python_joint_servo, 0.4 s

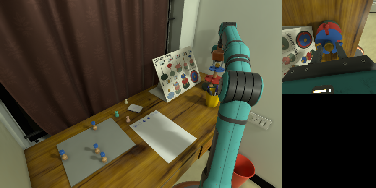R joints 71 16 69 0 95 -162, 303 -715 195, 0 0 -100, -100 -2 0, 42. Camera 119 359 617, 52 -64 -56, -79 -61 -4
arm.servo_j([1.246, 0.281, 1.202, 0.004, 1.652, -2.835])
arm.gripper.move(0.042)

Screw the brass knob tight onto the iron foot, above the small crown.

arm.servo_j([1.246, 0.281, 1.202, 0.003, 1.653, -2.851])
arm.gripper.move(0.002)
